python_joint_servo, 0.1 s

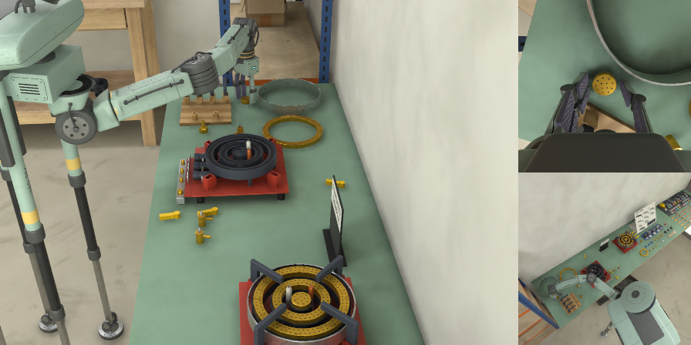R joints -23 103 -97 66 105 -89 37, 583 529 25, 0 0 -100, 78 -63 0, 53. Torso joints 617. Base. Camera 1028 -1371 1005, -17 81 -56, 98 20 -1
arm.servo_j([-0.404, 1.806, -1.692, 1.143, 1.835, -1.560, 0.640])
arm.gripper.move(0.053)
torso.move(0.617)
base.move(0.000, 0.000, 0.000)

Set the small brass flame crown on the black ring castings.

arm.servo_j([-0.403, 1.801, -1.693, 1.146, 1.830, -1.556, 0.642])
